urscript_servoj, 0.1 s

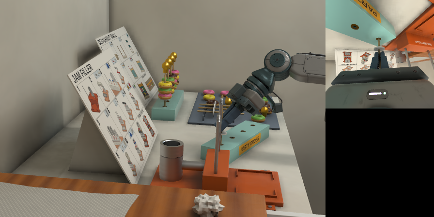R joints -81 88 -93 106 119 57 -45, 645 291 95, 70 16 -70, -20 98 2, 6. Torso joints 521. Base. Camera 923 1522 485, -9 -96 -27, -100 9 2
servoj([-1.4142, 1.5367, -1.6209, 1.8480, 2.0688, 1.0028, -0.7793])
rq_move(242)
set_torso([0.521])
set_base([0.000, 0.000, 0.0000])

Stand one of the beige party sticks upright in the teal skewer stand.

servoj([-1.4106, 1.5405, -1.6038, 1.8540, 2.0989, 1.0010, -0.7922])
rq_move(207)
